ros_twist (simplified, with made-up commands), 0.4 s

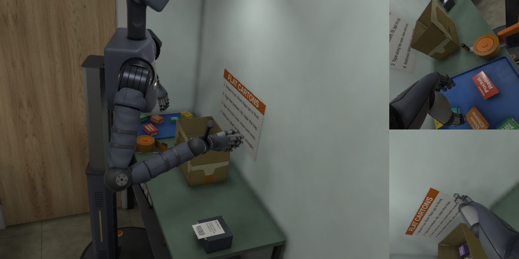R 410 -48 383, 3 100 -4, 95 -4 -32, 30, tips 56 104 74, 27 143 97, 4 154 102, -18 145 98, -40 125 83. L 104 574 168, 0 26 -97, -63 75 20, 72, tips 15 -3 124, 21 -90 126, 4 -90 125, -12 -91 122, -28 -93 108. Base. Camera 224 -1395 1153, 5 87 -50, 100 -1 8

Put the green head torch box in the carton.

right_twist: {linear: {x: 0.000, y: 0.000, z: 0.000}, angular: {x: 0.00, y: 0.00, z: 0.00}}
right_gripper: {position: 0.030}
right_thumb: {thumb_x: 0.000, thumb_y: 0.000, thumb_z: 0.000}
right_index: {index_x: 0.000, index_y: 0.000, index_z: 0.000}
right_middle: {middle_x: 0.000, middle_y: 0.000, middle_z: 0.000}
right_ring: {ring_x: 0.000, ring_y: 0.000, ring_z: 0.000}
right_little: {little_x: 0.000, little_y: 0.000, little_z: 0.000}
left_twist: {linear: {x: -0.169, y: 0.120, z: -0.102}, angular: {x: 0.16, y: 0.07, z: 0.15}}
left_gripper: {position: 0.072}
left_thumb: {thumb_x: 0.000, thumb_y: 0.000, thumb_z: 0.000}
left_index: {index_x: 0.000, index_y: 0.000, index_z: 0.000}
left_middle: {middle_x: 0.000, middle_y: 0.000, middle_z: 0.000}
left_ring: {ring_x: 0.000, ring_y: 0.000, ring_z: 0.000}
left_little: {little_x: 0.000, little_y: 0.000, little_z: 0.000}
cmd_vel: {linear: {x: 0.000, y: 0.000}, angular: {z: 0.000}}
